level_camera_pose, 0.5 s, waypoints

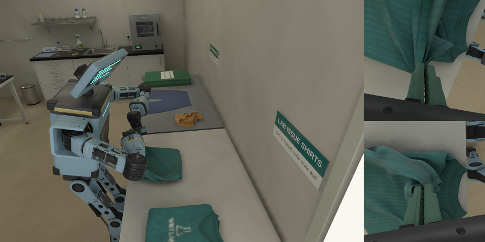R -290 919 1094, 11 99 7, -98 12 -12, 3. L -305 918 1293, 12 99 -6, -98 11 -13, 4. Base. Camera 1042, -2 50 87, 100 3 0
R428730524511599507402512488003 L424729573512599494402511487004 B500500500

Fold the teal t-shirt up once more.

R421740523518598508403519488005 L417741573518598495402517486005 B501500500
